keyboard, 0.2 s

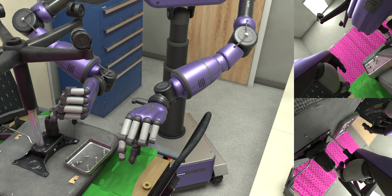R -372 677 1036, -88 -19 -44, 43 8 -90, 0, tips 61 113 179, 36 73 111, 9 70 112, -18 66 103, -39 65 96. L -47 813 920, -23 71 -67, 32 70 64, 25, tips 26 -46 218, 37 -119 220, 3 -76 130, -18 -70 116, -37 -69 104. Camera 1605, 1 52 86, 100 -2 0

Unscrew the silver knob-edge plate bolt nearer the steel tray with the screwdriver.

R> f1 j1 L> x1
